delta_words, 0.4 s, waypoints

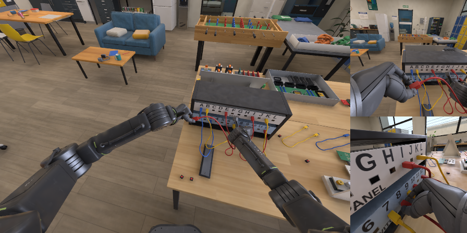R 384 650 491, 0 69 72, 100 0 0, 4, tips 13 27 105, 13 52 106, 6 36 59, -9 35 52, -18 33 47. L 71 433 375, 67 74 2, 3 0 -100, 3, tips 15 -27 104, 14 -49 105, 6 -38 53, -8 -35 47, -18 -35 43. Base. Head 0 48. Camera 742, 0 75 67, 100 0 0

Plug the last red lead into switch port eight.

R left 2 down 1 near 1 tipaway 0 close 4t500502500i501495499m500500501r500500501l500500500 L right 0 close 3t500485495i502515494m500500500r500501500l501501501 B500500500
